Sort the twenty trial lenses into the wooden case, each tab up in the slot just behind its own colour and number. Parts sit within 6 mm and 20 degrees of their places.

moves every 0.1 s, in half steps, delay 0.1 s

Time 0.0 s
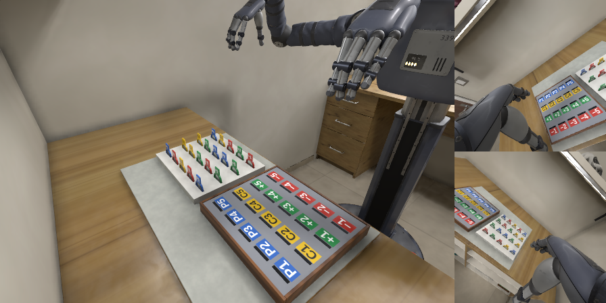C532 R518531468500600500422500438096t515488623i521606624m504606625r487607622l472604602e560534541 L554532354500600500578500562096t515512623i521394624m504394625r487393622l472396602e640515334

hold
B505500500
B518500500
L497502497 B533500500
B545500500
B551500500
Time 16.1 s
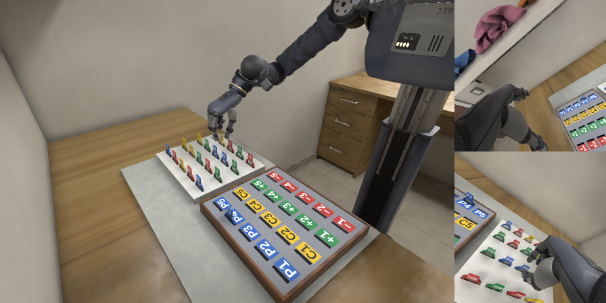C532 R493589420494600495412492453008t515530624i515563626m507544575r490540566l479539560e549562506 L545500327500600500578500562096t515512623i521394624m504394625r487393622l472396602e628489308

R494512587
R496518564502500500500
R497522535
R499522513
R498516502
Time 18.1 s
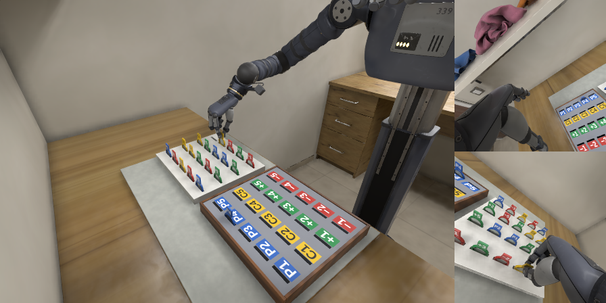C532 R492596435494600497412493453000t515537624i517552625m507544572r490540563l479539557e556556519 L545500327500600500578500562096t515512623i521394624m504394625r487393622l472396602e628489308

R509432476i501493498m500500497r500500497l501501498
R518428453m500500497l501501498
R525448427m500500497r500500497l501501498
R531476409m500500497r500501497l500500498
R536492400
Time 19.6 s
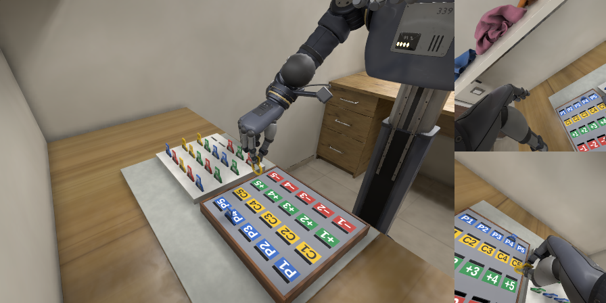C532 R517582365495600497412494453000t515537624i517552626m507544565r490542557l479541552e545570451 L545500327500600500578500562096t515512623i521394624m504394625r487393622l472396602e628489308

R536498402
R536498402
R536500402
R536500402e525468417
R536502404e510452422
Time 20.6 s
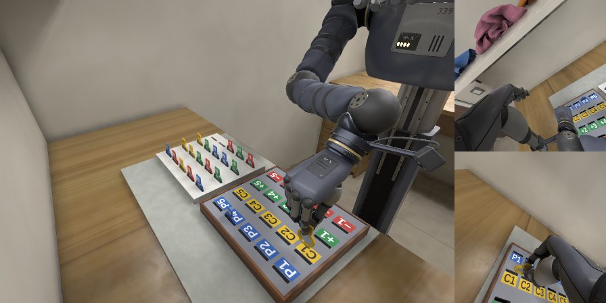C532 R533589321495600498412494453000t515537624i517552626m507544565r490542557l479541552e552553415 L545500327500600500578500562096t515512623i521394624m504394625r487393622l472396602e628489308

R498520502e493498506
R500512502e493496504
R500506500e492494502
Re494496501
hold
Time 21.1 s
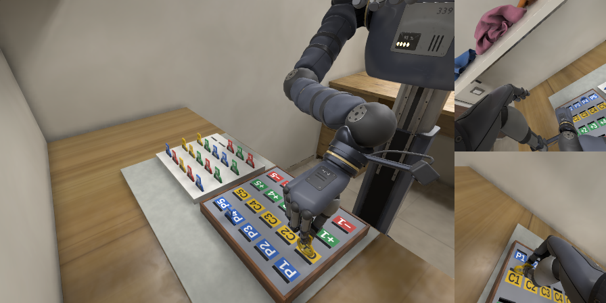C532 R533592321495600497412494453000t515537624i517552626m507544565r490542557l479541552e550551415 L545500327500600500578500562096t515512623i521394624m504394625r487393622l472396602e628489308

hold
hold
R498504498498500500500
R497506497498500502500e496494499
R500510498498500502500e492490500
R500510500498500502500e492492502
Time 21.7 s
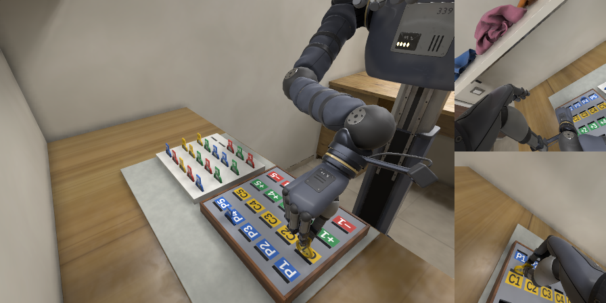C532 R533593321494600496412492453000t515537624i517552626m507544565r490542557l479541552e549550415 L545500327500600500578500562096t515512623i521394624m504394625r487393622l472396602e628489308

R500510500e494494501
R500508500e494494499
R500510500e494494501
R502512500e496494501
R500510500e496494501
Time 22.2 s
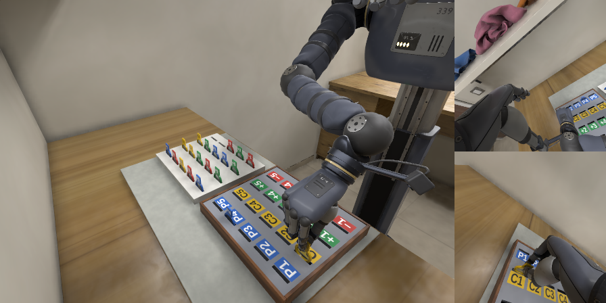C532 R533596320493600496412492453000t515537624i517552626m507544565r490542557l479541552e548549415 L545500327500600500578500562096t515512623i521394624m504394625r487393622l472396602e628489308

R500510502e494494501
R500510502e494492499
R500508500e496492499
R500504500e498496500
R500502500
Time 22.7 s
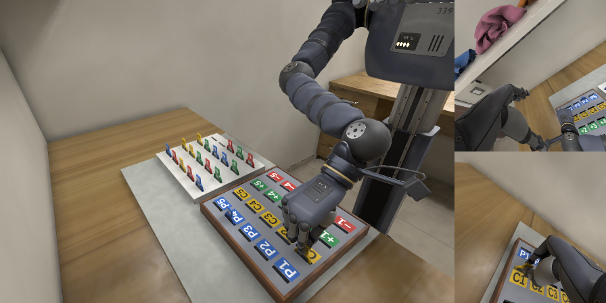C532 R533599321493600496412492453000t515537624i517552626m507544565r490542557l479541552e547547415 L545500327500600500578500562096t515512623i521394624m504394625r487393622l472396602e628489308

hold
hold
R502500502t501505499i501495499
Rt500502500i500498500e494492499
R502500502t500499500i500501500
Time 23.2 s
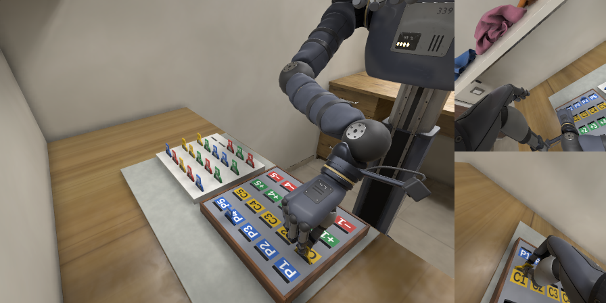C532 R533599321493600496412492453000t515537624i517552626m507544565r490542557l479541552e546547415 L545500327500600500578500562096t515512623i521394624m504394625r487393622l472396602e628489308

R502498502t500498500i500502500e492488500
R502496502t500497500i499504500e496494501
R500490502t500497499i499507500e500502502
R500474502t500493500i497517500m500499504r500499504l500498502
R498458509t500495500i498512499m500500506l501498503
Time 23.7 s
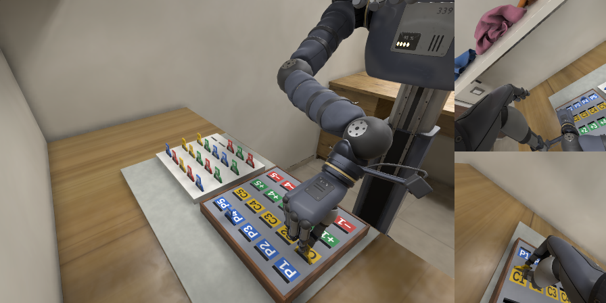C532 R533596321493600496412492453004t515532624i516557626m507544565r490542558l479541553e545545415 L545500327500600500578500562096t515512623i521394624m504394625r487393622l472396602e628489308

R488456537t500498500i499507499m500498505l501498503
R478466568t500501500m500499504r500500502l500500505
R470482588i500499500m500499503r500500502l500500504e444504580
R466494597r500500502e448504589
R467500601r500500502e455508596
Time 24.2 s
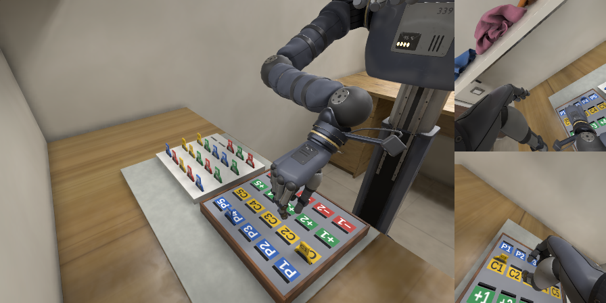C532 R527589339493600495412491453008t515530624i515564625m507542572r490541563l479539559e533545432 L545500327500600500578500562096t515512623i521394624m504394625r487393622l472396602e628489308

R469500601m499501501r500500502l500500501e462504596
R468500599502500498500e466498597
R468502599m500501501r500500502e474496598
R468502599m500501501r500499501e478490599
R468500599
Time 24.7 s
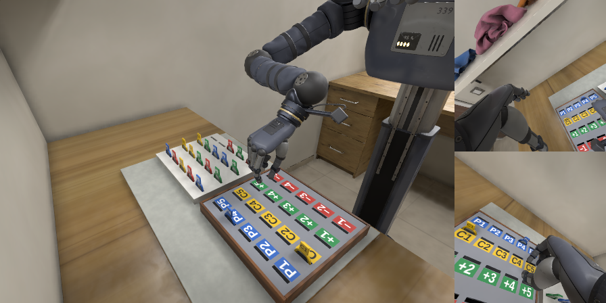C532 R519589367494600495412492453009t515530624i515564625m506543573r490541566l478539560e524545460 L545500327500600500578500562096t515512623i521394624m504394625r487393622l472396602e628489308

R468500599
R468500597
R468502597
R468500599502500498500e508462601
R468500599e511454600
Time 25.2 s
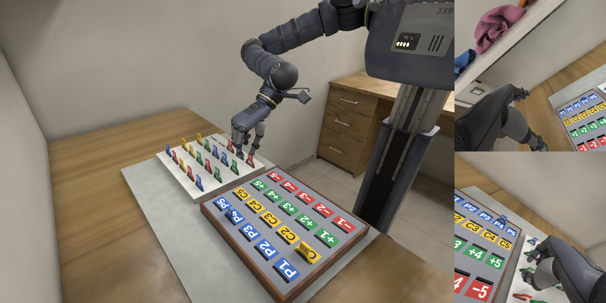C532 R510589394494600496412493453009t515530624i515564625m506543574r490540566l479539560e524538489 L545500327500600500578500562096t515512623i521394624m504394625r487393622l472396602e628489308

R468500599
R468504599
R469506595
R474514579
R480520558
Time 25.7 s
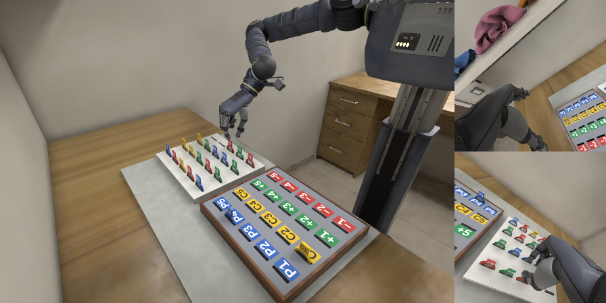C532 R502590420495600496412493453009t515530624i515564625m506543574r490540566l479539560e531526513 L545500327500600500578500562096t515512623i521394624m504394625r487393622l472396602e628489308

R488522531
R496520511
R498514502
hold
R502502500
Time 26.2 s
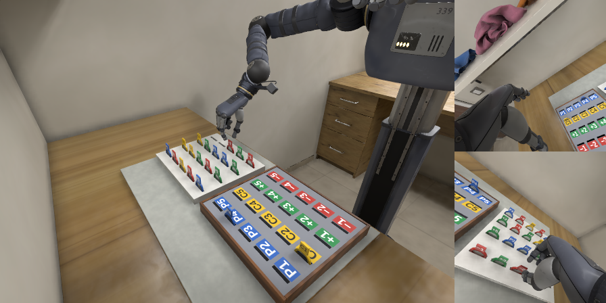C532 R500595425495600496412493453009t515530624i515564625m506543574r490540566l479539560e533525516 L545500327500600500578500562096t515512623i521394624m504394625r487393622l472396602e628489308

hold
hold
hold
R500512498t500504500i500496500
R498522498
R500524498t500504500i500496500
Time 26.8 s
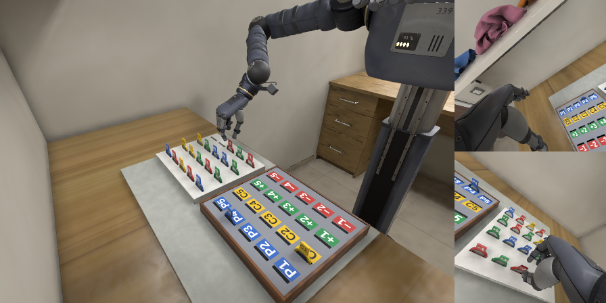C532 R500597424495600496412494453006t515532624i515562625m506543574r490540566l479539560e533526515 L545500327500600500578500562096t515512623i521394624m504394625r487393622l472396602e628489308

R500520500t500504500i500495500
R500512500
R500506500t500504500i501495500
Rt500504500i501495500
R500498500t500504500i501495500
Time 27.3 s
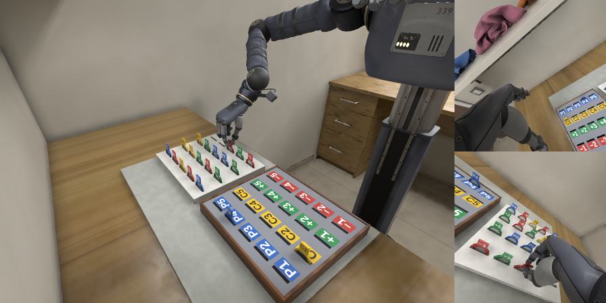C532 R500601424495600496412494453000t515537624i516556626m506544574r490540566l479539560e533528514 L545500327500600500578500562096t515512623i521394624m504394625r487393622l472396602e628489308

R500490500t500502500
R500482500t500503499i500496498l500500499
R500462500t501507498i501493497m500500497r500500497l501500497
R505444495t501507497
R517430476t501509498i501492498m500500497r500500497
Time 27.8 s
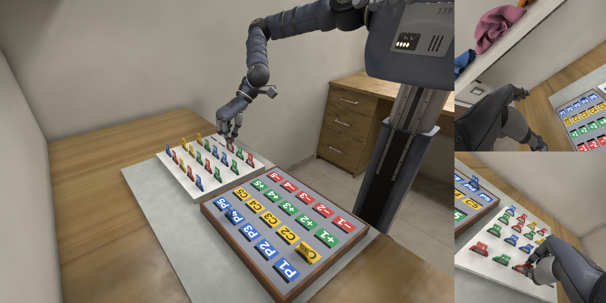C532 R500594424494600496412493453000t515538624i516553625m506544572r490540564l479539558e533525515 L545500327500600500578500562096t515512623i521394624m504394625r487393622l472396602e628489308

R531428454m500500497r500500497l500500498e480496472
R546450431502500500500t501508498m500500497l500500498
R555478414m500500497r500500497l500500498
R560494407m500500497l500501498
R560500407
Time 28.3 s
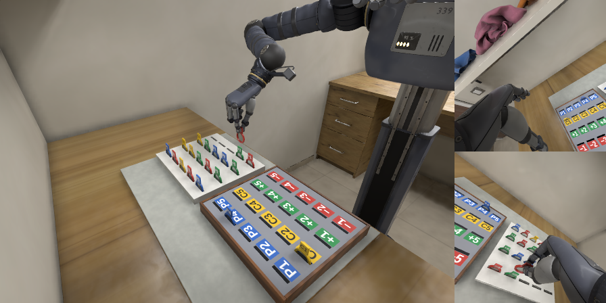C532 R511582407495600497412494453000t515539625i516553626m506544568r491540560l479539555e525532499 L545500327500600500578500562096t515512623i521394624m504394625r487393622l472396602e628489308

R562500409m500500497r499501498l500501498e481546392
R562500411e488538388
R562500409e496536386
R562500409m500501499r500502499l500501499e504532385
R560500409e512526385
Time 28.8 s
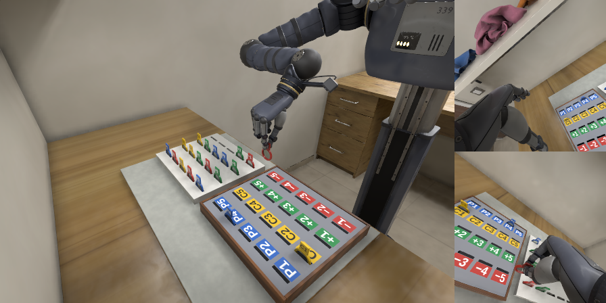C532 R528582382495600497412494453000t515539625i516553626m506544564r490541558l478540553e523543467 L545500327500600500578500562096t515512623i521394624m504394625r487393622l472396602e628489308

R560500409e521522389
R562498409e528516392
R561502411e535512396
R554512419e538510410
R547522433e536512431
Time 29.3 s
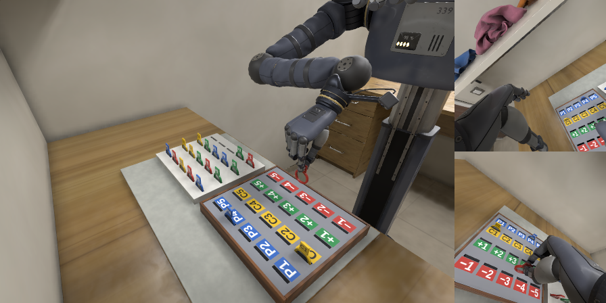C532 R545582357495600497412494453000t515539625i516553626m506545564r490542557l478541552e531547438 L545500327500600500578500562096t515512623i521394624m504394625r487393622l472396602e628489308

R529534457e528514461
R514540481
R503532495
R500522502
R500512502
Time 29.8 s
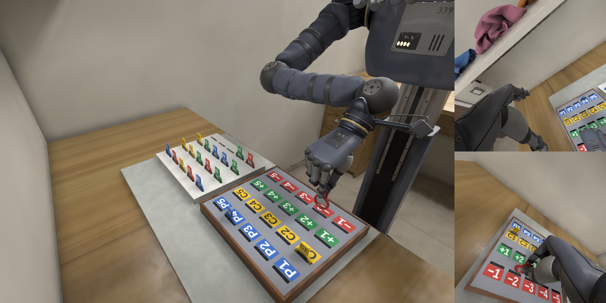C532 R550591349495600497412494453000t515539625i516553626m506545564r490542557l478541552e536551433 L545500327500600500578500562096t515512623i521394624m504394625r487393622l472396602e628489308

R500506500
hold
hold
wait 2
R500504500
R502508500
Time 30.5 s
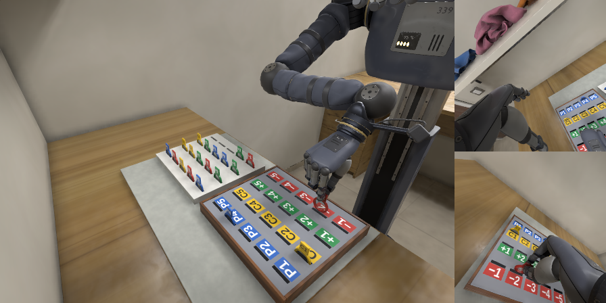C532 R550592349495600497412494453000t515539625i516553626m506545564r490542557l478541552e536552433 L545500327500600500578500562096t515512623i521394624m504394625r487393622l472396602e628489308

R502510500
R502510502498500500500
R502510502
R500510502
R500510500500500502500
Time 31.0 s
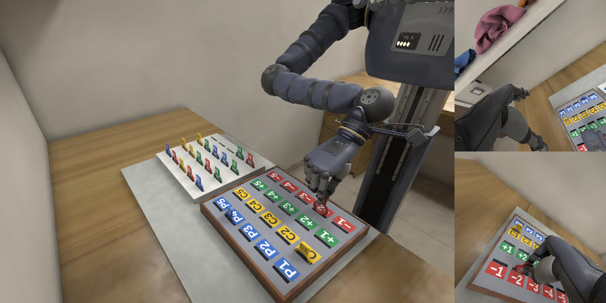C532 R551595349495600496412493453000t515539625i516553626m506545564r490542557l478541552e537553434 L545500327500600500578500562096t515512623i521394624m504394625r487393622l472396602e628489308

R500510500
R500508500
R500508500
R500510500
R500510500
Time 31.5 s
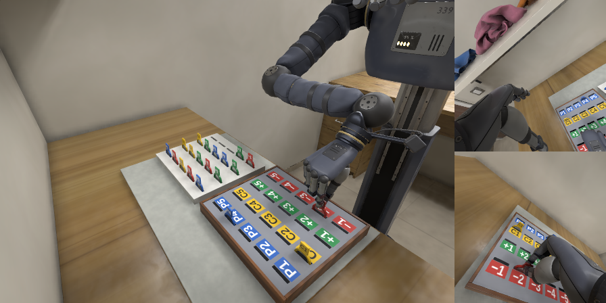C532 R550598349494600496412493453000t515539625i516553626m506545564r490542557l478541552e538554434 L545500327500600500578500562096t515512623i521394624m504394625r487393622l472396602e628489308

hold
hold
hold
R502500502t501504499i501496499
Rt501500500i500499500
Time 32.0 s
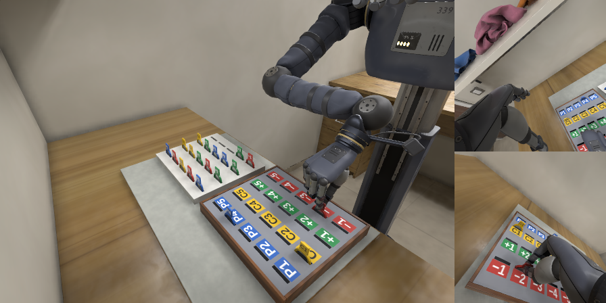C532 R551599349494600496412493453000t515539625i516554626m506545564r490542557l478541552e538554434 L545500327500600500578500562096t515512623i521394624m504394625r487393622l472396602e628489308

Rt500498500i500501500
R500498500t500497500i500502500
R498496500t500497500i500504500
R498490500t500493499i498512499m500499503r500500502l500500502
R498472502t500492499i498516499m500499506l501498503e489486496
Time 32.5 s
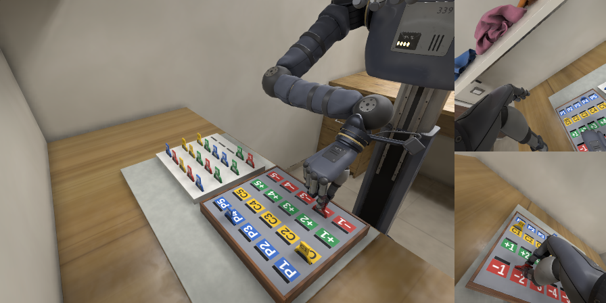C532 R550598349494600496412493453001t515534625i516556627m506544564r490542558l478541552e538554434 L545500327500600500578500562096t515512623i521394624m504394625r487393622l472396602e628489308

R494458510t500496499i499509498m500500506r500498506l500499503e482480502
R477458536t500499500i499503500l501497503e472482531
R459468564i500498500m500500502r500500504l501498503e463484563
R444482582m500500502r500500502l501499503e459486587
R439494589500500498500t500501500i500499500m500500502r500500502e464486598
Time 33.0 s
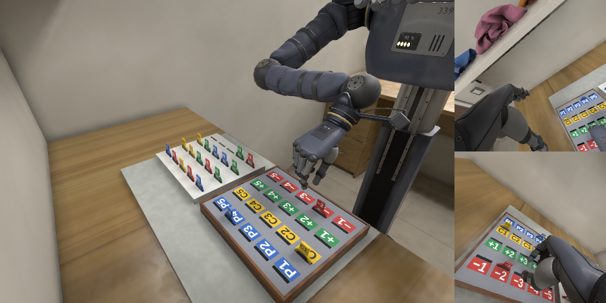C532 R542589361494600496412492453009t515529624i515564625m506544571r490541564l479538557e529549446 L545500327500600500578500562096t515512623i521394624m504394625r487393622l472396602e628489308

R442500590m500500502e470484605
R442500590m500500502r500500502l500500501e476478607
R441500588m500500502r500500501e485474608
R441500588502500500500e491468608
R440500591l500501501e497462609
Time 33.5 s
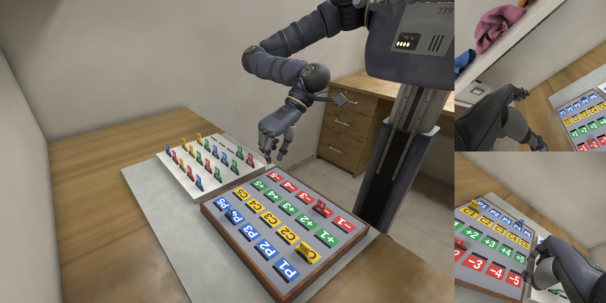C532 R526589386494600496412493453009t515530624i515564626m506544574r490540566l479538559e523543476 L545500327500600500578500562096t515512623i521394624m504394625r487393622l472396602e628489308

R440500591e505458607
R440502591e513454606
R443506586
R452514572
R464520553
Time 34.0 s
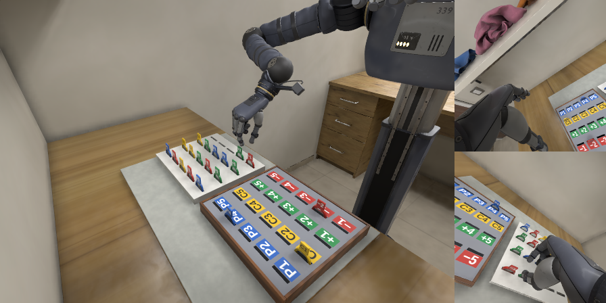C532 R510590410495600497412494453009t515530624i515564626m506544574r490540566l479539560e527531503 L545500327500600500578500562096t515512623i521394624m504394625r487393622l472396602e628489308

R480522529
R492522512
R498514502
R502506500
R502502498
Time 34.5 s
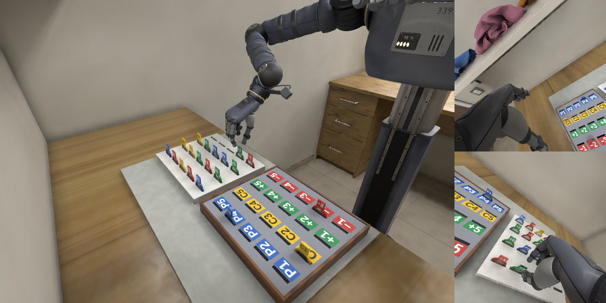C532 R508595414495600497412494453009t515530624i515564626m506544574r490540566l479539560e529531507 L545500327500600500578500562096t515512623i521394624m504394625r487393622l472396602e628489308

hold
hold
R500512498t500504500i500495500
R500522498
R500524498t500504500i501494500
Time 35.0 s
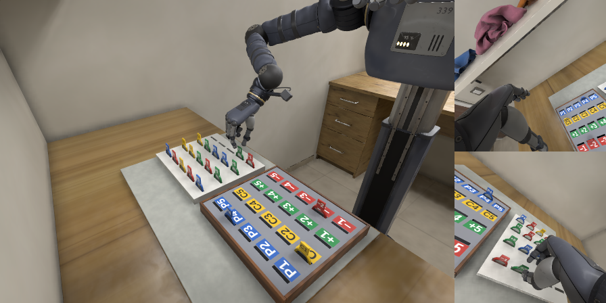C532 R508597413494600497412494453004t515533624i515561626m506544574r490540566l479539560e529532506 L545500327500600500578500562096t515512623i521394624m504394625r487393622l472396602e628489308

R500520500t500504500i501494500
R500512500t500504500i501494500
R500506500t500504500i501494500
Rt500504500i500495499
R502498500t500501500i500497499
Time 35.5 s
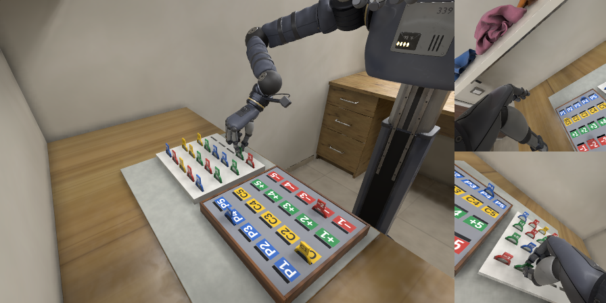C532 R507600413494600497412494453000t515537625i516554626m506544574r490540566l479539560e529533505 L545500327500600500578500562096t515512623i521394624m504394625r487393622l472396602e628489308

R502492500t501505498i501494498m500500499r500500499l500500499
R500482500t501507497i501492497m500500497r500500497l501500497
R500462500
R501442496t500507498m500500497r500500497
R509430476m500500497r500500497l500500498e484482481
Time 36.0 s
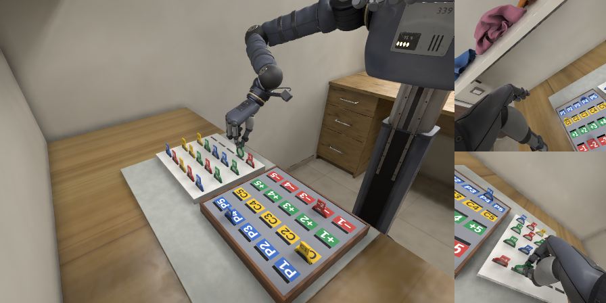C532 R508592413494600497412493453000t515538624i516552625m506544571r490540563l479539557e529531506 L545500327500600500578500562096t515512623i521394624m504394625r487393622l472396602e628489308

R520430449t501508498m500500497l500500498
R530452420m500500497r500500497l500500498
R536478402m500500497r500500497l500501498
R537492396
R539498397t501507498m500500497r500501498l500501498e487530384
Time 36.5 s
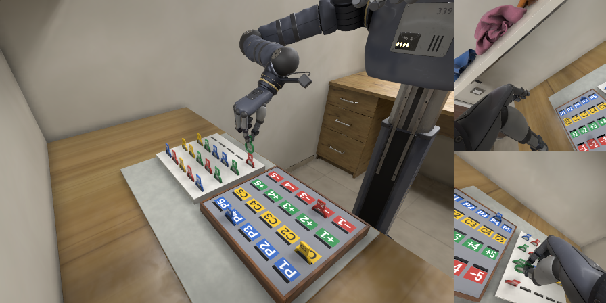C532 R515582391495600497412494453000t515538624i516553626m506544566r490540559l479540554e522536484 L545500327500600500578500562096t515512623i521394624m504394625r487393622l472396602e628489308

R540500399e495522384
R540500399e504520387
R539500397r499501499l500501499e511518389
R538502400e518514394
R533510409e524512405
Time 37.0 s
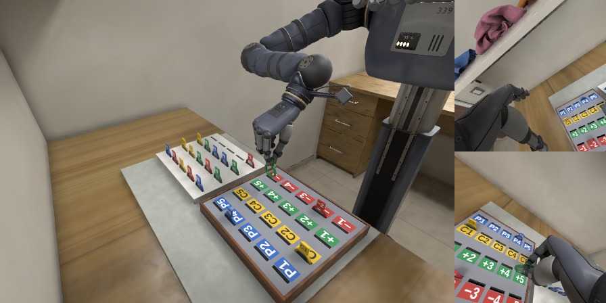C532 R526582363495600497412494453000t515538624i516553626m506544564r490542557l478541552e523542453 L545500327500600500578500562096t515512623i521394624m504394625r487393622l472396602e628489308

R528522422e526512423
R520534451
R510540479
R501534496
R500522500
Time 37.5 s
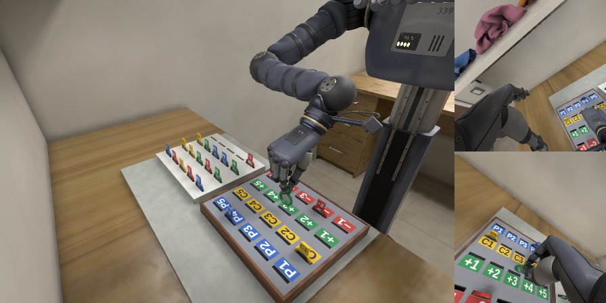C532 R530590351495600497412494453000t515538624i516553626m506544564r490542557l478542552e529546441 L545500327500600500578500562096t515512623i521394624m504394625r487393622l472396602e628489308

R500512500
hold
hold
R500500502
hold
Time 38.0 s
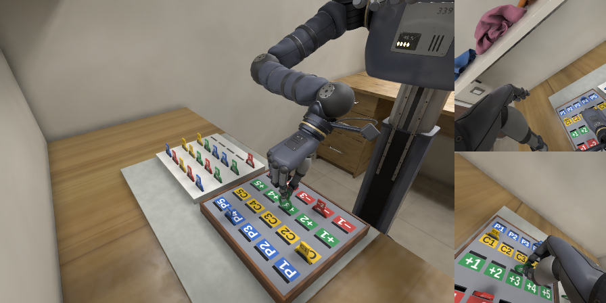C532 R530592351495600497412494453000t515538624i516553626m506544564r490542557l478542552e529546441 L545500327500600500578500562096t515512623i521394624m504394625r487393622l472396602e628489308

hold
hold
R502504502
R503506503
R500508502
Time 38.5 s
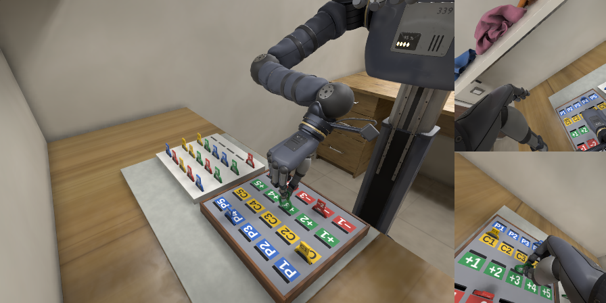C532 R531593351495600497412494453000t515538624i516553626m506544564r490542557l478542552e529547442 L545500327500600500578500562096t515512623i521394624m504394625r487393622l472396602e628489308

R500510500
R500510500
R500510500
R500510500
R502510500
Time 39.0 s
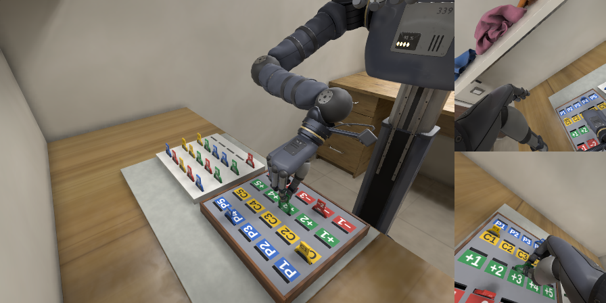C532 R531596351494600497412494453000t515538624i516553626m506544564r490542557l478542552e530548442 L545500327500600500578500562096t515512623i521394624m504394625r487393622l472396602e628489308

R502510502
R500512502
R500512500
R500510500
hold
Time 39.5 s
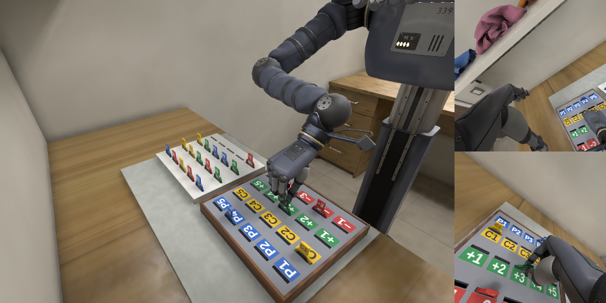C532 R531599351495600497412494453000t515538624i516553626m506544564r490542557l478542552e531550442 L545500327500600500578500562096t515512623i521394624m504394625r487393622l472396602e628489308

hold
hold
Rt501504499i501496499
R502500502t500501500i500499500
Rt500498500i500501500
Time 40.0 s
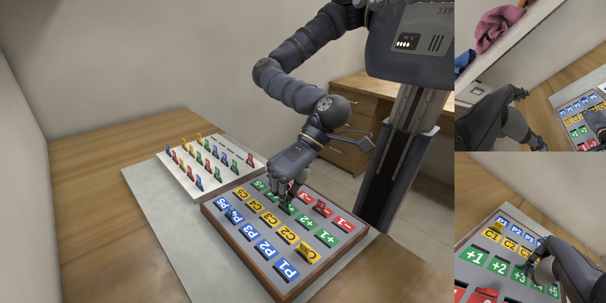C532 R531599352495600497412494453000t515538624i516553626m506544564r490542557l478542552e531550442 L545500327500600500578500562096t515512623i521394624m504394625r487393622l472396602e628489308

Rt500497500i500502500
R500496500t500496500i499504500
R500488500t500493500i499510500m500500502r500500502l500500501
R500470502t500495500i499508500m500500504l500498504e490484500
R498456511r500499506l500499503e485478505
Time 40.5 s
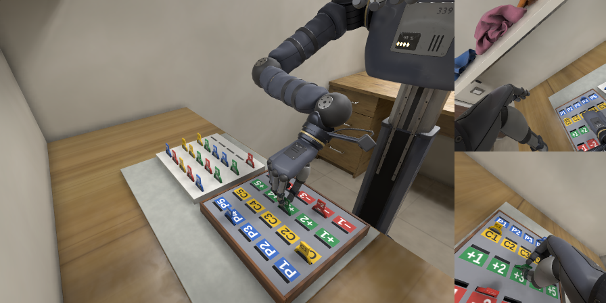C532 R531596352494600497412494453007t515531624i516561626m507544566r490542559l478541553e530548442 L545500327500600500578500562096t515512623i521394624m504394625r487393622l472396602e628489308

R488458539m500498505l501498505e477480536
R477468573m500498504r500500504l501499504e472484570
R471482594m500499504r500500502l501499503e473486592
R469494603r500500502e479486603
R467500603m500501502l500500501e486484607
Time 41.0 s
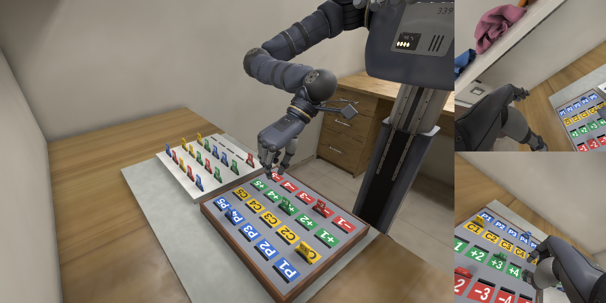C532 R525589371494600496412493453008t515530624i515563626m507542572r490541564l479539559e523544462 L545500327500600500578500562096t515512623i521394624m504394625r487393622l472396602e628489308

R467500601e493478610
R469502601r500499501e499474611
R470506599m500501501e507470607
R475516583
R481520562
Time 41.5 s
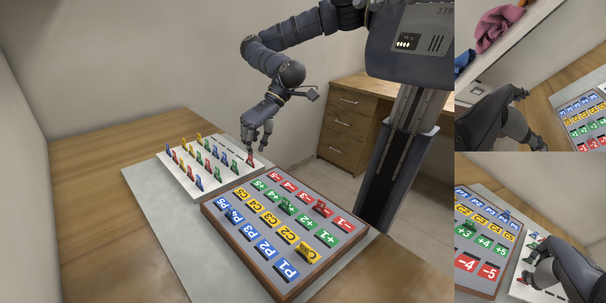C532 R517590398494600496412493453008t515530624i515563626m507543574r490540566l478539559e524537491 L545500327500600500578500562096t515512623i521394624m504394625r487393622l472396602e628489308

R489524535
R496522511
R500514500
R500506498
hold
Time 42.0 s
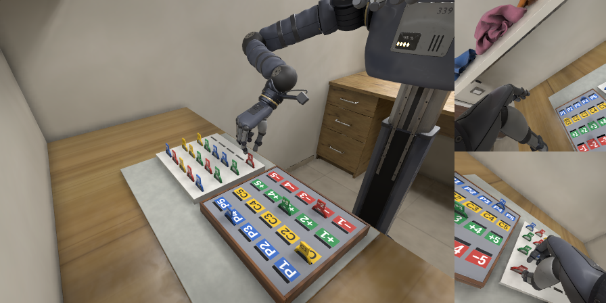C532 R515595402495600497412494453008t515530624i515563626m507544574r490540566l478539559e526537495 L545500327500600500578500562096t515512623i521394624m504394625r487393622l472396602e628489308

hold
hold
R500500500
R500502500t500504500i500494500
R498512500t500505500
R498522500t500505500i501493500
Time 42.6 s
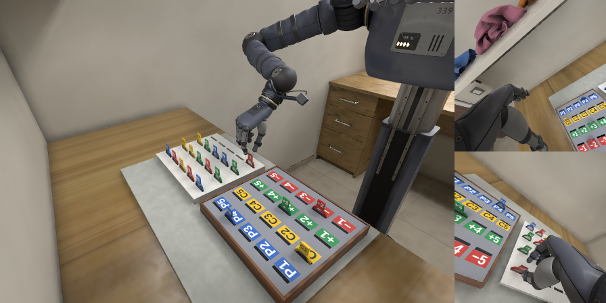C532 R515596403494600497412494453004t515533624i516559626m507544574r490540566l478539559e526537495 L545500327500600500578500562096t515512623i521394624m504394625r487393622l472396602e628489308

R498524500t500504500i501493499
R500518500t500504500i501493499
R500512500t500504500
R500506500t500501500i500499500
Rt501505498i501496498m500500499r500500499l501500499
